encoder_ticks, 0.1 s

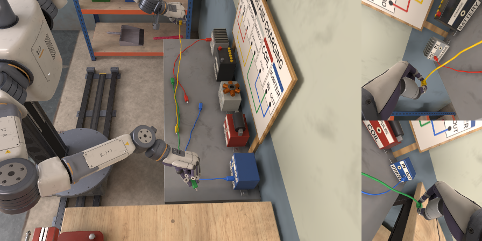R joints 108 67 -121 105 28 -55 52, 636 -442 938, 30 -51 -81, 95 12 28, 2, tips 10 33 125, 17 56 127, 7 45 62, -10 43 56, -22 41 51. L joints 109 60 -121 105 34 -61 58, 634 397 930, 22 47 -85, -97 5 -23, 2, tips 14 -36 124, 16 -61 126, 7 -45 62, -10 -42 56, -22 -42 51. Torso joints 619. Base. Camera 550 -772 1741, 6 57 -82, 100 -5 4
3281,2810,671,3239,2367,1428,2642,2,10,33,125,17,56,127,7,45,62,-10,43,56,-22,41,51,3288,2736,668,3248,2439,1349,2704,2,14,-36,124,16,-61,126,7,-45,62,-10,-42,56,-22,-42,51,619,0,0,2048

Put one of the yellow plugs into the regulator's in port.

3270,2867,676,3197,2327,1647,2572,0,16,57,116,20,34,117,7,44,63,-10,43,56,-21,41,51,3288,2836,674,3223,2393,1574,2618,0,16,-54,117,19,-40,118,7,-45,62,-11,-42,56,-22,-42,50,619,0,0,2048
